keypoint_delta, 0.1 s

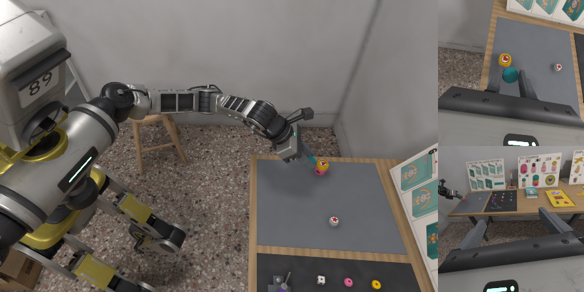R -324 405 19, 96 29 -2, 2 -13 -99, 110. L 222 620 492, 68 72 -13, -18 0 -98, 32. Base. Camera 691, -4 74 67, 100 6 0

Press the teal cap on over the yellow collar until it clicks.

L500500500503500513498500488
